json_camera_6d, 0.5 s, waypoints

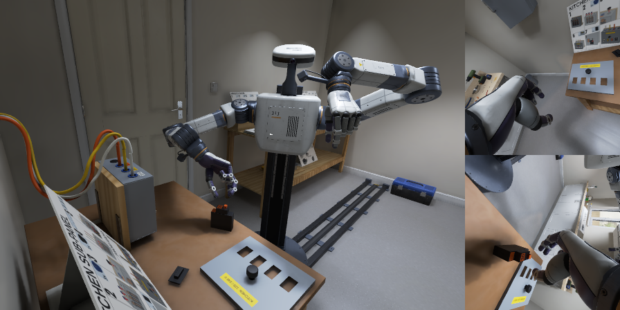R -32 126 775, 23 90 -36, 83 1 56, 41, tips 16 20 124, 24 77 126, 7 75 125, -10 40 65, -22 39 59. L 278 -40 653, -4 95 31, 7 -31 95, 26, tips 15 -19 125, 15 -75 125, 6 -43 74, -10 -40 66, -22 -39 59. Base. Camera 497, 4 -95 -32
{"right": {"position": [-0.032, 0.126, 0.775], "rotation": [-0.509, 0.432, 0.745, 0.829, 0.013, 0.559], "gripper": 0.041, "thumb": [0.016, 0.020, 0.124], "index": [0.024, 0.077, 0.126], "middle": [0.007, 0.075, 0.125], "ring": [-0.010, 0.040, 0.065], "little": [-0.022, 0.039, 0.059]}, "left": {"position": [0.278, -0.040, 0.653], "rotation": [-0.996, -0.065, 0.057, 0.074, -0.311, 0.948], "gripper": 0.026, "thumb": [0.015, -0.019, 0.125], "index": [0.015, -0.075, 0.125], "middle": [0.006, -0.043, 0.074], "ring": [-0.010, -0.040, 0.066], "little": [-0.022, -0.039, 0.059]}, "base": [0.000, 0.000, 0.000]}

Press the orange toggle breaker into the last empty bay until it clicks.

{"right": {"position": [-0.035, 0.150, 0.777], "rotation": [-0.814, 0.273, 0.512, 0.477, -0.187, 0.859], "gripper": 0.044, "thumb": [0.015, 0.017, 0.124], "index": [0.024, 0.076, 0.126], "middle": [0.007, 0.077, 0.125], "ring": [-0.010, 0.040, 0.066], "little": [-0.021, 0.039, 0.059]}, "left": {"position": [0.278, -0.040, 0.653], "rotation": [-0.996, -0.066, 0.057, 0.074, -0.311, 0.947], "gripper": 0.026, "thumb": [0.015, -0.018, 0.125], "index": [0.015, -0.075, 0.125], "middle": [0.006, -0.044, 0.074], "ring": [-0.010, -0.040, 0.066], "little": [-0.022, -0.039, 0.059]}, "base": [0.000, 0.000, 0.000]}
